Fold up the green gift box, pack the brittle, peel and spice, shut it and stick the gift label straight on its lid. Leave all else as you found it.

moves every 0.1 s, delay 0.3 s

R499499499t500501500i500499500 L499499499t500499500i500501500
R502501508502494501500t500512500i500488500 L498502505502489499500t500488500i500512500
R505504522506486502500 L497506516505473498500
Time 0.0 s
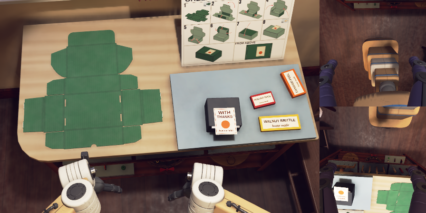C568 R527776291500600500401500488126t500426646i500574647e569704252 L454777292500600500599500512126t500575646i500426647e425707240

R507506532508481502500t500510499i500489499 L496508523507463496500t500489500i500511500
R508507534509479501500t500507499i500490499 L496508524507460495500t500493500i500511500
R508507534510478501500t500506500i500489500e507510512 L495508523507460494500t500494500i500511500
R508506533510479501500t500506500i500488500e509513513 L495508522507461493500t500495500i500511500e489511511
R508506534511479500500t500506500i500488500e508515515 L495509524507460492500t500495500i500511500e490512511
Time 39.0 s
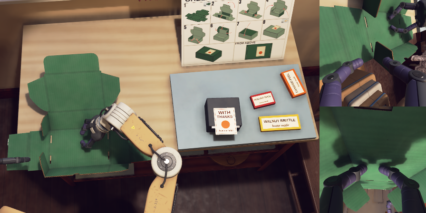C568 R430844354441580495510501401020t500482646i500518647e507784315 L380828327569568524572431488035t500526646i500475647e292769275

L475532494
L492538497e497518502
L506526500e503512511
L513508500
Rt500495502 L510499499
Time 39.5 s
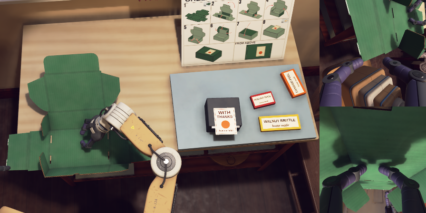C568 R430844354441580494510501401021t500481646i500518646e507784315 L362842323569568524572431487035t500526646i500475647e282781261

Ri500517505
hold
hold
L501499500
L502499500
Rt500496502 L508499500
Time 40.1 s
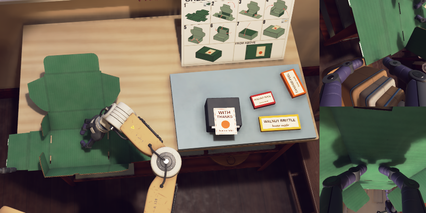C568 R430844354441580494510501401020t500481646i500518646e507784315 L365846324569568524572432488035t500526646i500475647e283783264

Ri500518505 L513497500
L511485501
L506473501
L505468505
L507469510
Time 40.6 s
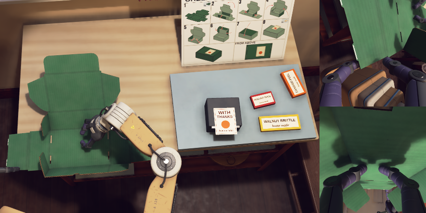C568 R430844354441580494510501401020t500482646i500518647e507784315 L369845324569568524572432488035t500526646i500475647e284783266

Rt500496501 L509470513i500500499
L511471514
Ri500517504 L513473514
L516474514e514482515
L519476514i500502500e516482516
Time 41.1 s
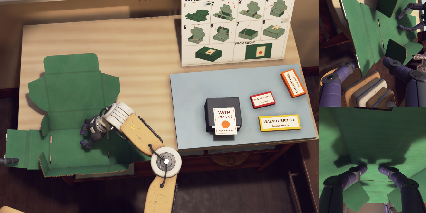C568 R430844354441580494510501401020t500482646i500518647e507784315 L372829329569568523572432488036t500526646i500473647e286776269

L521477513i500503500e516484516
Rt500496501 L523479510
L526481507
L529484504
L530488502i500503499
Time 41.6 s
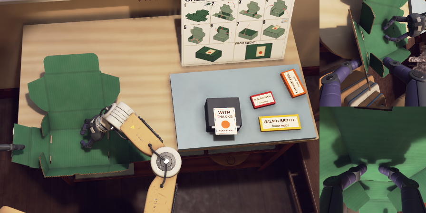C568 R430844354441580494510500401020t500482646i500518647e506784315 L381816337569569523572432488036t500526646i500473647e294767277

L530491501
L531493501
L530498501i500502500
L530501501
Rt500497501 L529505501e522497514
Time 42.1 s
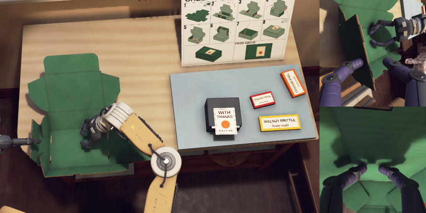C568 R430844354441580494511500401020t500481646i500518647e506784315 L397810339569569523572432488034t500526646i500475646e304761286

L529509501
L527512501i500500501
L527514501i500499500
L525516501
L520514501i500499500
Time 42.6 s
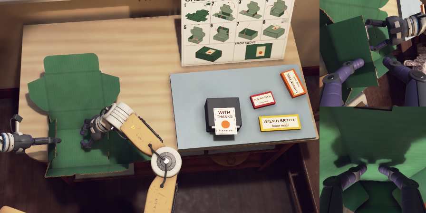C568 R430844354441580494511500401020t500481646i500518647e506784315 L413812341569569523572432488033t500526646i500476646e316759294

L500499499i500499501
L478482497i500498501
L465476496i500497501
L462481496i500497501
L461488497i500497501
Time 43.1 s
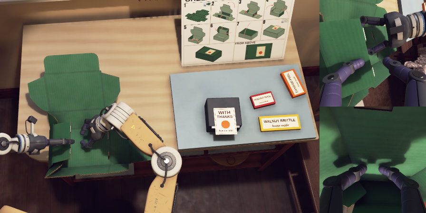C568 R430844354440580494511500401020t500481646i500518647e506784315 L420816341569569524572432488032t500526646i500477646e324761299

L459493497e471501479
Rt500498501 L458499496
L458502497i500500499
L458503497i500501499
L462498496
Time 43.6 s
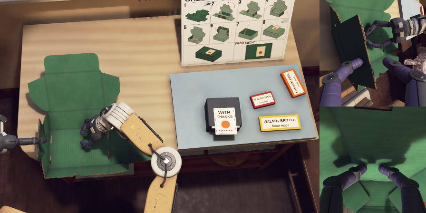C568 R430844354441580494510500401020t500481646i500518647e507784315 L398809339569568524572432487036t500526646i500473647e307760288

L474483497i500501500
L485470499
L495477499
L500491499
Ri500517504
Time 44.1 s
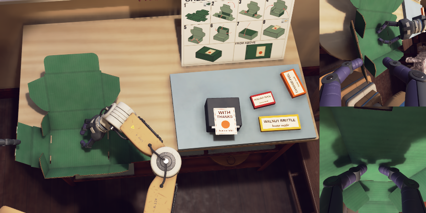C568 R430844354441580494510500401020t500482646i500518647e507784315 L379806338569568524572431487035t500526646i500474647e295764276

hold
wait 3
L502499500
hold
hold
hold
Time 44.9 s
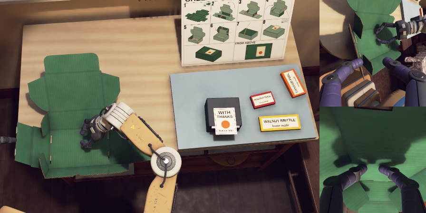C568 R430844354441580494510500401020t500482646i500518647e506784315 L378802338569568524572432488035t500526646i500474647e295761275

R501499498500501499500t500489500i500525502 L517493501502499505500
R505489498500502499500t500487500i500527502 L533488503503497510500
R520476499500502502500t500492500i500523500 L540489503502496511500e541467518
R535467500499502505500t500500499i500496499 L541495502502496511500
R541469502493507505500t500503500i500485498 L541501502503497511500
R540475505484515503500t500503500i500484498 L539506503502497510500
